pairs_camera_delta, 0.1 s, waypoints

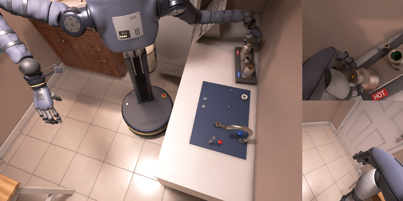R -435 45 807, 8 48 87, 21 85 -49, 96, tips 15 -12 123, 21 106 124, 4 106 125, -13 107 122, -28 104 102. L 678 -394 1169, 5 39 92, -98 -17 13, 42, tips 15 -18 125, 24 -76 126, 6 -75 125, -10 -41 62, -21 -40 56. Base. Camera 1011, -8 -48 -87

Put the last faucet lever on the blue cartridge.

R: position x=+0 y=+0 z=+1 thumb thumb_x=+0 thumb_y=+0 thumb_z=+0 | L: position x=-4 y=-5 z=-8 rotation rx=+0.3 ry=-0.8 rz=+0.2 grip=+1 thumb thumb_x=+0 thumb_y=+1 thumb_z=+0 index index_x=+0 index_y=+0 index_z=+0 middle middle_x=+0 middle_y=+0 middle_z=+0 ring ring_x=+0 ring_y=+0 ring_z=+3 little little_x=+0 little_y=+0 little_z=+3 | base forward=+0 left=+0 turn_left=+0.1
